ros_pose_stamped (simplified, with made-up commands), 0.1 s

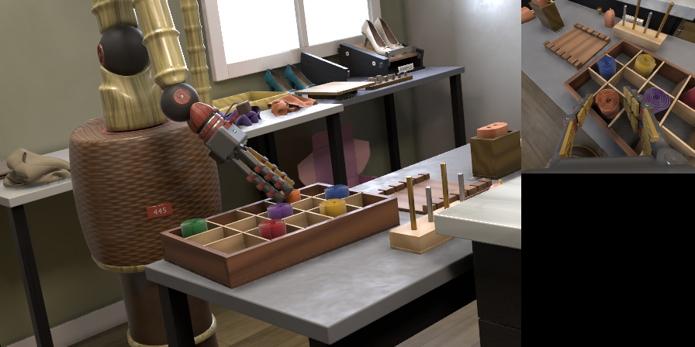R 482 233 88, 30 62 -72, 90 -44 -1, 64. Camera 2051 -202 498, -95 24 -23, 27 95 -14
pose: {position: {x: 0.4817, y: 0.2334, z: 0.0883}, orientation: {x: -0.788, y: -0.489, z: -0.316, w: 0.201}}
gripper: {position: 0.0645}

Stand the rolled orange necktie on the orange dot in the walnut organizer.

pose: {position: {x: 0.4819, y: 0.2332, z: 0.0915}, orientation: {x: -0.788, y: -0.489, z: -0.316, w: 0.200}}
